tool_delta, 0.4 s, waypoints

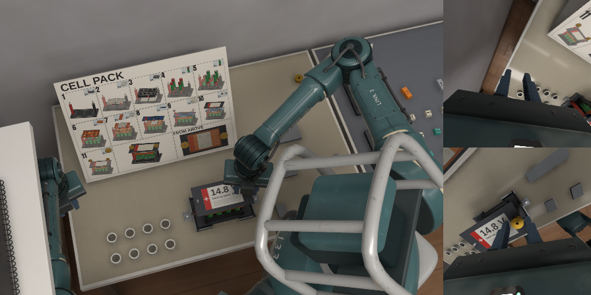R 80 1242 493, 0 100 -1, 100 0 -7, 32. L -347 1226 438, 0 100 -1, 86 0 50, 26. Base. Camera 2144, 1 90 44, 100 -2 0

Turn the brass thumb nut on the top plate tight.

R505501500500500471500 L500501500500500499500 B500500500
